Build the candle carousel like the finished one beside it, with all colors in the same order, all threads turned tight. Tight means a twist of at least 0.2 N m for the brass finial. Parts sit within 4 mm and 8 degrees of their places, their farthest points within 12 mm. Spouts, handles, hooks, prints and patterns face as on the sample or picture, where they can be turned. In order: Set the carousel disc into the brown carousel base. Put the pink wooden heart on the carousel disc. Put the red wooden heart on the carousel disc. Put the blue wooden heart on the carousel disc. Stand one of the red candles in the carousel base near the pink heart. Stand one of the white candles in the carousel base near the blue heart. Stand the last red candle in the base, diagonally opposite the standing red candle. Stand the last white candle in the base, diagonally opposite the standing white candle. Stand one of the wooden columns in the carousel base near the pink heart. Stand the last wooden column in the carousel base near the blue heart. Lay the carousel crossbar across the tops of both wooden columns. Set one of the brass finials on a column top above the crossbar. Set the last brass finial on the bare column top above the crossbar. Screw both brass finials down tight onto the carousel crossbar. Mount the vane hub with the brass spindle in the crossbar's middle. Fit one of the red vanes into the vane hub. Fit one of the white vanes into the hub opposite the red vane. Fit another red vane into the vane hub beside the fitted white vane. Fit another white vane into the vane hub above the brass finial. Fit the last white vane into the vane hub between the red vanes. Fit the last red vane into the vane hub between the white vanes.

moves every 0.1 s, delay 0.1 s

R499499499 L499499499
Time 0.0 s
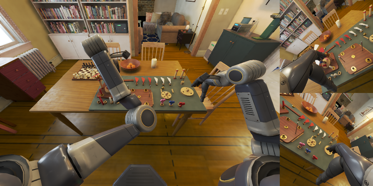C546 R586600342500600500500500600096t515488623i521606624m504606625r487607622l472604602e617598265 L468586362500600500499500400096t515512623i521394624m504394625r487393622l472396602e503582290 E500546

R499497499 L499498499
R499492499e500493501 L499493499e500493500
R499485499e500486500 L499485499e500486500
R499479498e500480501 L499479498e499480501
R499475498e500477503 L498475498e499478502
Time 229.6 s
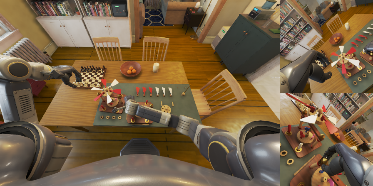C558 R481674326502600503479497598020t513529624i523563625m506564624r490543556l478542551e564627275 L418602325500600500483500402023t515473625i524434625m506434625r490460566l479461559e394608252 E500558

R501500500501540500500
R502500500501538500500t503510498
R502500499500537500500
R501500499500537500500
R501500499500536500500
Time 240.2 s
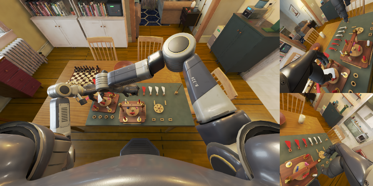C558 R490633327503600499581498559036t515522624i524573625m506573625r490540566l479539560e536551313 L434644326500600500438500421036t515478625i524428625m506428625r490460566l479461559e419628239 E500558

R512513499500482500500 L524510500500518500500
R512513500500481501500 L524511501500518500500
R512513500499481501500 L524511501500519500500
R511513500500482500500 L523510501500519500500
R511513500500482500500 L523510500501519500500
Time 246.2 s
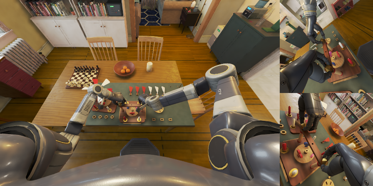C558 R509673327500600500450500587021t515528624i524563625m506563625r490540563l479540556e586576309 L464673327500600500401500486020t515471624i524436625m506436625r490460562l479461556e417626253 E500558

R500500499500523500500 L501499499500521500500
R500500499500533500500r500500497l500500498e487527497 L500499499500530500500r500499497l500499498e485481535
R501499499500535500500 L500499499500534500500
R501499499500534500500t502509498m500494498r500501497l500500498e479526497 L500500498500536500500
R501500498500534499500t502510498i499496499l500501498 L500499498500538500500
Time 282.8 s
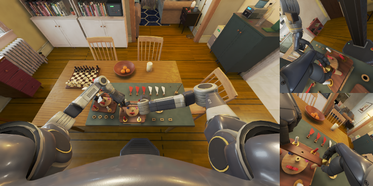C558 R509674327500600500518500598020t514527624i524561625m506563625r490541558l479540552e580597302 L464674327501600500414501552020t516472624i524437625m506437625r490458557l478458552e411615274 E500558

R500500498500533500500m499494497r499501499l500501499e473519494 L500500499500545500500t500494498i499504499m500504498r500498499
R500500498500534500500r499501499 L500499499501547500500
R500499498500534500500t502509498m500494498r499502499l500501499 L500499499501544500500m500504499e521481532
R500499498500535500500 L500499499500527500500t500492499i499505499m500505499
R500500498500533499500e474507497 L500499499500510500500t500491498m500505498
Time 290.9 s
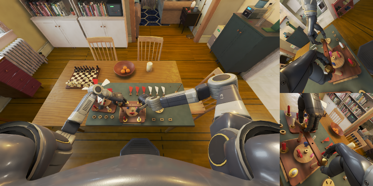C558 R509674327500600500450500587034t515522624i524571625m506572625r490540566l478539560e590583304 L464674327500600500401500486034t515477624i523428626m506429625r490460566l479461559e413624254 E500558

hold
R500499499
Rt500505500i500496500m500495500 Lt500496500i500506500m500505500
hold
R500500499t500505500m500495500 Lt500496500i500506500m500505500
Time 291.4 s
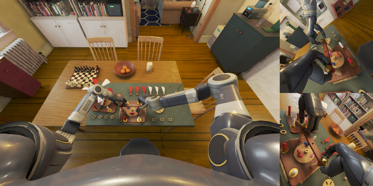C558 R509674327500600500450500587032t515524625i524570625m506571625r490540566l478539560e591583304 L464674327500600500401500486032t515477624i523430626m506430626r490460566l479461559e413624254 E500558

Rt500505500i500496500m500495500 Lt500496500i500506500m500505500
Rt500499500m500495500 Li500506500m500505500
Ri500496500m500495500 Lt500501500i500502499m500501499
Ri500496501m500501500 Lt500496499i500503499m500502499r500500499
Ri500496500 Lt501490498i499505498m500504498r500500497l500499498
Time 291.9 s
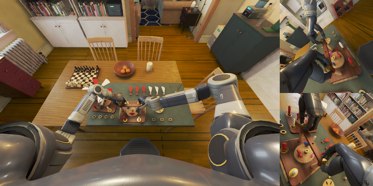C558 R509674327500600500451500587023t515526625i524564625m506564626r490540566l478539560e590583304 L464674327500600500401500486022t515474625i524437626m506436626r490460566l479461559e413624254 E500558

Rt500501500i500495500 Lt501488497i499506498m500505498l501500497
Rt500505499i500498499m500497499 Lr500500497l501499497
Rt501508498i499497498m500495498r500501498l501500498 Lt500489497i499507498m500506498r500500497l501499498
Rt500506499i499497499m500496499r500500497 Lr500500497l501499498
Rt500506499i499496499m500496499r500500497l501500497 Lr500500497l500500498
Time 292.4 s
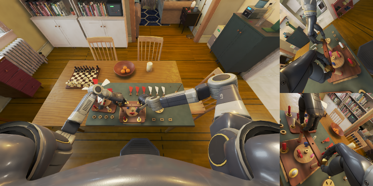C558 R509674327500600500451500587021t515527624i524562625m506564625r490540565l479539559e591583304 L464674327500600500401500486020t516472624i524437625m506436625r490460562l479460556e413624254 E500558

Rt500507499i499495499r500500497
R500499499500508500500t501508498r500500497l500500498e496505500 L501499499500507500500r500499497l500500498
R500499499500524500500m500495499r500500497l500500498 L500499499500520500500
R500500499500534500500r500500497l500501498e484531494 L500499499500530500500
R501500499500536500500t502509498l501501498 L500499499500534500500t501489497r500499499l500499499
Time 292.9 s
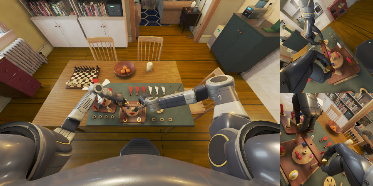C558 R508674327500600500465500594020t514527624i524562625m507564625r490540560l479539555e589588303 L464674327500600500400500500020t515472624i524437625m507437625r490459558l479460553e411622259 E500558

R501499498500536500500t502510498i499495499m499495498r500501498l500501498e476528495 L500499499500536500500
R500499498500535500500t502511497i499494498m499494497l500501498 L500499499500538500500
R500500498500533499500t502511497r499501498 L500499499500541500500r499499499l500499499
R500500498500533499500r499501499l500501499e472520495 L500499499500544500500e515477543
R500499498500533500500m500494498l500501499 L500499499500546500500
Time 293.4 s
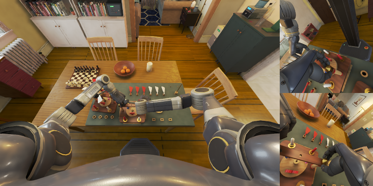C558 R509674327500600500530500595020t515528624i524562625m506563625r490541557l479541552e577603299 L464674327500600500423500564020t516472624i524437626m507437625r490458557l478459551e412612280 E500558

R500499498500533500500r500502499 L500499499500547500500
R500499498500534500500e471512496 L500499499501537500500
R500499498500536500500 L500499499501518500500
R500499498500528500500 L500499499500504500500
R500500497500513500500
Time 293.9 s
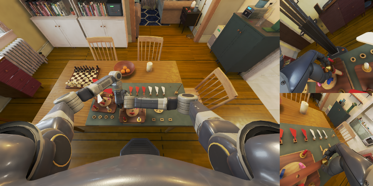C558 R509674327500600500582500558020t515528624i524562625m506563625r490543556l478542551e561611296 L464674327500600500482500598020t516472624i524437626m507437625r490458556l478458551e420604295 E500558

R500500498
R500499498
hold
Rt500505499i499496499m500497499 Lt500495499i499504499m500503499
Rt499500500i500499500m500501500 Lt500501500i500501500m500501500
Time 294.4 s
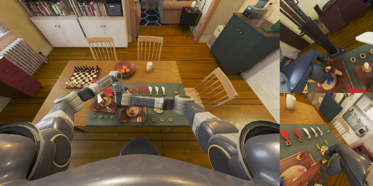C558 R509674326500600500588500547020t516528624i524563626m506563625r490543556l478542551e559612296 L464674327500600499481501598020t516472624i524437626m507436625r490458556l478458551e421604295 E500558

R500499499500498500500t500499500i500501500m500502500 L500499499501499500500t500502500i500499500m500499500
R500499499500497500500t500497500i500503500m500503500 L500499499501498500500t500503500i500497500m500497500
R500500499500489501500t500496500i500504500m500503500 L500500499500488500500t500503500i500496500m500496500e495501496
R500500500500477501500t500495500i499507500m500506500r500499502l500499501e517493504 L501500498500472500500t500504500i500493500m500494500r500501502l500501501
R500499500500469500500t500497500r500500504l500500503 L501500498500460500500i500495499r501503503l500500503
R500499499500466500500r500499505l500499504e527488506 L501499498500456500500r500501506l500501503
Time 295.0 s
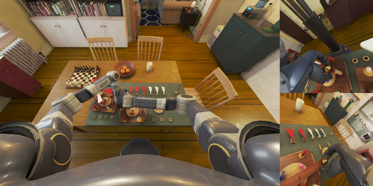C558 R509674326500600500578500562030t516524624i524568626m506569626r490543556l478542551e563611296 L464674327500600500461500592030t516476624i524431626m507431626r490458557l478458551e418606291 E500558

R501499499500466500500i500500499r500499503 L500499498500456500500r500500504l501502506
R501499499500466500500t499500500r500497504l501497504e529483506 L500499499500457500500t499500500r500500503e487519461
R501499499500466501500l501498503 L501499499500459500500r500500502l500500503
R501499500500467501500r500499503l501499503e527477506 L501499499500462500500r500500502l500500502
R501499500500467500500r500500502 L501499499500465500500r500500502
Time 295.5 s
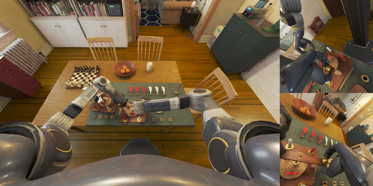C558 R509674327500600500525500597034t515522624i523571625m506572626r490540563l479539557e578603300 L464674327500600500406500535035t515478624i524428625m507428626r490460563l478461558e410616271 E500558

R501500499500467500500r500500502e522472507 L501500499500467500500r500500502
R500500499500466501500l500500501 L501500499500475500500r500500502
R500499499500464501500e518466507 L501499498500489500500
R500499499500471500500
R500499500500486500500
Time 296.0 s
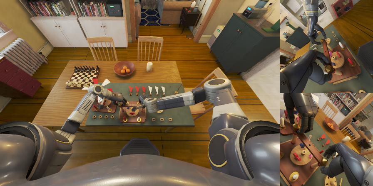C558 R509674327500600500461500592034t515522624i523571625m506572626r490540566l479539559e589587303 L464674327500600500401500486034t515478624i524428625m507428626r490460566l478461559e413624255 E500558

L500500499500500500500
hold
hold
hold
Rt500504500i500497500m500495500 Lt500497500i500503500m500505499
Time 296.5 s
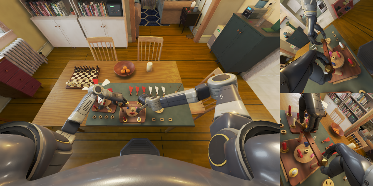C558 R509674327500600500450500587034t515522624i523571625m506572626r490540566l479539560e591584304 L464674327500600500401500486034t515478624i524428625m507428626r490460566l478461559e413624254 E500558

Ri500496500 Lt500496500i500504500m500506499
R500500499t500504500m500494499 L500500500t500496500m500506499
Rt500504500i500496500m500494499 Lt500497500i500504500m500505500
Rt500504500i500496500m500495500 Lt500501500m500504500
Rt500499500m500501500 Li500504500m500504500
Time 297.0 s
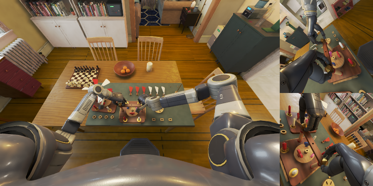C558 R509674327500600500450500587024t515526624i523566625m506565625r490540566l479539560e590584304 L464674327500600500401500486025t515474624i524433625m507435625r490460566l478461559e413624255 E500558

Ri500496500 Li500504500m500499500
hold
Rt500501500i500501500 Li500504500
Rt501506499i500499500m500498500l500500499 Lt500496500i499501500m500503500
Rt501507499r500500497l501501498 Lt501492499i499502499m499505499r500500497l501500498
Rm500498500l501500497 Lt500495499i499501499m500503499
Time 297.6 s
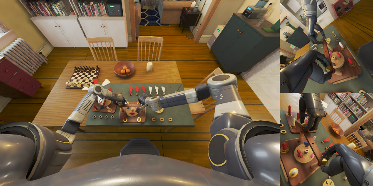C558 R508674327500600500450500587022t515527624i524563625m506565625r490540566l479539559e590584304 L464674327500600500401500486023t515474624i524437625m507437625r490460566l478461559e413624255 E500558

Rt500506499i499497499m500497499r500500497l501500497 Lt500494499i499503499m500504499r500500497l501500497
Rt500507499m500496499r500500497 Lt500494499i499504499r500500497
R500500499500503500500t501508498i499496498r500500497l500500498 L500499499500502500500t501493498i500505499m500505498r500500497l500500498
R500500499500516500500i500496499r500500497l500500498 L500499499500513500500r500500497l500500498
R500499499500530500500l500501498e489529493 L500500498500526500500r500500497l500499498
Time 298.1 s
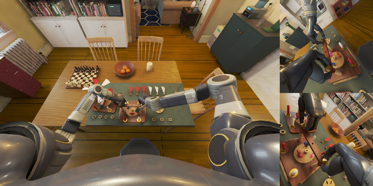C558 R509674327500600500455500589021t515528624i523562625m506564625r490539561l479539555e590584304 L464674327500600500401501489021t515473624i524437625m507437625r490460561l479461555e413624255 E500558

R500499499500536500500t501508498r500501498l500501498e482532494 L500499499500533500500t500492499l500499498
R500500499500536500500t501509498m500495498r500501498 L500499499500535500500t499493499r500499498l500499498
R500500498501535500500t502511498i499496499l500501498e475527494 L499499498501537500500l500499498e501479542
R501499498501534500500i499495499r499501498 L499499498501539500500
R500499498500533499500t503511497l500501499 L500500499500542500500t499492498m499505499r499499499l500499499
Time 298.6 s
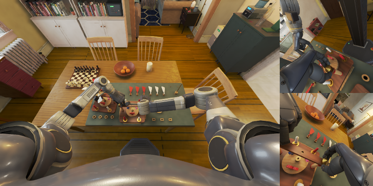C558 R508674327499600500518500598020t514529624i524563625m507564625r490540558l478541552e581600300 L464674327500600500414500552020t515473624i524437625m507437625r490459558l478459552e410615274 E500558

R500500499500533499500i499495498m499494498r500501499l500501499e471519495 L500500499500545500500t500491498i499505499m499506498
R501500499500533500500 L500499499500547500500t500490498r500499499
R501500498500534500500r500502499e472512496 L500499499500544500500r500499499e522481533
R500499498500535500500 L500499499500527500500t499492498
R500499498500533500500 L500499499500510500500t499494498m501504498r500499499
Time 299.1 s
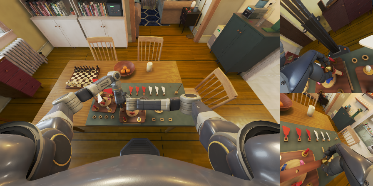C558 R509674326500600500573500568020t516529624i524563625m506564625r490542556l478542551e566610296 L464674327501600499478501598020t516472624i524437626m506438625r490458556l478458551e419604294 E500558

R500500498500520500500 Lt498494498
Rt500509498m500495498
R501499498500500500500 Lt499492498m500506498
Lt500491498
Rt500507498m500496498 Lt500493498m500505498
Rt500503500i500498500m500499500 L500499499501499500500t500498499i500501499m500502499
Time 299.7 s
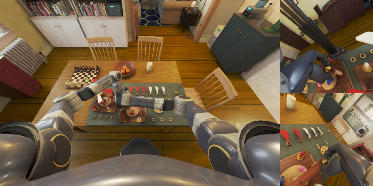C558 R509674326500600500588500547020t516529624i524563625m506564625r490543556l478542551e559613295 L464674327501600499482501598020t515472624i524437626m507437625r490457556l478458551e421603295 E500558

R500499499t500499500i500501500m500501500 Lt500501500i500499500m500499500
R500499499500497500500t500498500i500502500m500502500 L500499499500498500500t500502500i500498500m500498500
R500500499500494500500t500497500i500503500m500503500 L500499499500494500500t500503500i500497500m500497500
R501500499500484500500t500496500i500504500m500504500e512495504 L501500499500480500500t500505500i500496500m500496500
R501499500500473500500t500496500i499505500m500505500r500498504l500498504 L501500499500466500500i500493500m500493499r500500503l501502502
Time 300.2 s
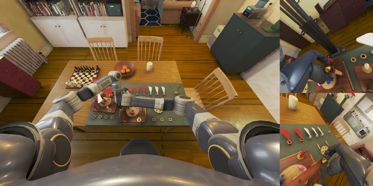C558 R509674326500600500586500551025t516527624i525566625m506566625r490543556l478542551e559613295 L464674327501600500477500597025t515475624i525435625m507434626r490457556l478458551e420604295 E500558

R500499500500467501500r500499503l500499503 L500499498500457500500t500501501i499495500m500495500r500501504l500501503
R500499499500465501500t499498500r500498506l501498506e529487505 L501499498500455500500r500502507l500502506e481518464
R501499499500466500500r500499504 L501499499500456500500r500501504
R501499499500467500500l500500503e528481506 L501499499500459500500r500499503l500500503
R501500499500467500500r500500502l500500502 L501499499500461500500r500500502l501500502
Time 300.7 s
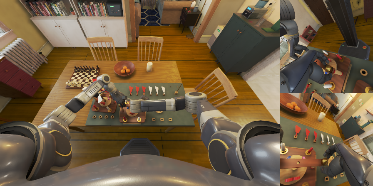C558 R509674327500600500544500590034t515523624i524571625m506571625r490540562l479539557e573607298 L464674327500600500417500555034t515477625i524429625m507428626r490459562l478461557e411613278 E500558

R501499499500467500500r500500502e527476507 L501500499500464500500
R501499499500467501500r500500502 L501500499500466500500e503517464
R501499500500466501500r500500502l501500501 L501499499500470500500r500501501l500500501
R500499500500464500500e520468507 L501499499500482500500
R500499499500466500500e514466509 L500499498500494500500r500501501
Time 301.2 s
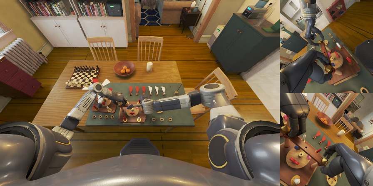C558 R509674327500600500481500598034t515522624i524571625m506571625r490540565l479539559e587594301 L464674328501600500400501492034t515477625i524429625m507428626r490459565l479461559e411622257 E500558

R500499499500479501500 L500500499500499501500r500500501
R500500499500493501500
hold
hold
hold
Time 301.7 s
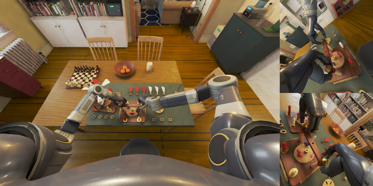C558 R509674326500600500450500587034t515522624i524571625m506571625r490540566l479539559e591585303 L464674327500600500401500486034t515477625i524429625m507428626r490460566l479461560e412623255 E500558

R500499499
hold
R499499500
L500499499
hold
hold
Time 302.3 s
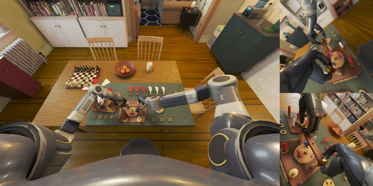C558 R508674327500600500451500587034t515522624i524571625m506571625r490540566l479539559e591585303 L464674327500600500401500486034t515477625i524429625m507428626r490460566l479461560e412623255 E500558

R501500498t500504500i500495500m500496500 Lt500494500i500504500m500505500
Rt500505500m500495500 L500500499t500493500i500505500m500506500
Rt500505500i500494500m500495500 Lt500494500i500505500m500506500
R501500499500502500500t500504500i500494500m500495500 L500500498500502500500t500499500i500505500m500506500
R501500499500516500500t500502500i500494500m500495500e495514497 L500500498500514500500t500500499i500505500m500506500
R501500499500531500500t500499500i500494500m501500500 L501500499500526500500i500506500m500501500
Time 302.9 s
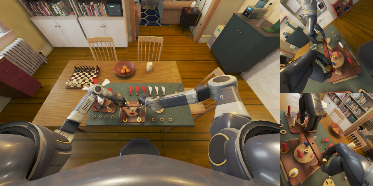C558 R509674327500600500452500588023t515527625i524564626m506565625r490540566l479539559e591585303 L464674327500600500401500487023t515472625i524434626m507435626r490460566l479461560e412623255 E500558

R500500499500536500500t501504499i499498499m500499499e481533492 L500500499500532500500t500496499i500501499m500502499
R501500499500535500500t501509498i499497498m500496498r500500498l500500498 L499500499500535500500t501491498i499502499m499503498r500500499l500500499
R501500499500534499500t502513497i499496498m499494498r500500497e475527494 L500499499500538500500t501487497i499504498m499506497r500500497l501500497
R502499498500534499500t501508498i499497499m500496498r500500497l501500497 L500499498500540500500t500488497i499507498m500507497
R502499498500533499500r500500497e472521495 L501499498500542500500t500492498i499505498m500505498r500500497l501500497
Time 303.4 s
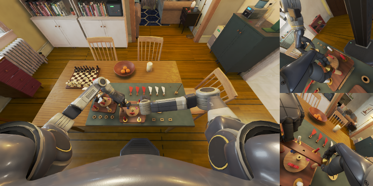C558 R508674326499600500511500599020t515529624i524562625m506565625r490540564l479539558e582601299 L464674327500600500411500545020t515471624i524436626m506436625r490460565l479461558e410614274 E500558

R502499499500533499500i499496499m500495498r500500497l501500498 L501499498500545500500i499505499r500500497
R501499498501533499500t500508498r500500497l500500498 L500499499500546500500r500500497l500500498e522479539
R502499498501534500500t500507499r500500497l500500498 L500499499500544500500r500500497l500500498
R502499498500535500500t500508498l500500498e472509497 L500499499500527500500
R501500498500533500500t500509497i499495498r500501498l500501498 L500499498500509500500t500491498m500506498r500499497l500499498
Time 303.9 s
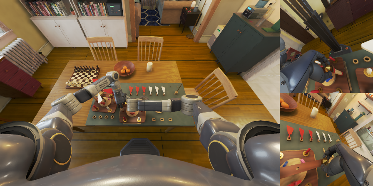C558 R509674326500600501568500573020t516529624i524563626m506565625r491540559l479539554e566612295 L464674327501600500473500596020t515471624i523436626m506436625r491460560l479461554e419604294 E500558

R501499497500521499500t499511497i499494498m500495498l500501498 Lt499492498m500505498
R501499497r499501498 Ll500499498
Rr499501499l500501499 Lt500491498r499499499l500499499
Lt501490498m500506498l500499499
Rt499508498i499496499m500496499 Lt501492499i500504499m500505499
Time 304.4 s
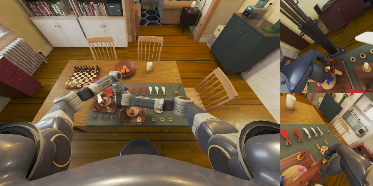C558 R509674326501600500588499547020t516529624i524563625m506565625r490541557l479541552e559613294 L464674327501600500481501598020t514471624i523436626m506436625r490459557l478459552e421603295 E500558

Rt500503500i500499500m500499500 Lt500497500i500501500m500502500r501500500
Rt500499500i500501500m500501500l500499500 Lt500501500i500499500m500499500l500501500
R501499499500497501500t500498500i500502500m500502500 L501499499500499500500t500502500i500498500m500498500
R501499499500494501500t500497500i500503500m500503500 L501499499500495500500t500503499i500496499m500497499
R500499500500484500500t500496500i500504500m500504500 L501499499500480500500t500504500i500496500m500496500
R500500500500472500500t499496500i499506500m500504500r500500502l501499503e520492505 L501500499501465500500t501504500i500495500m500494500r499500503l500500502e483511479
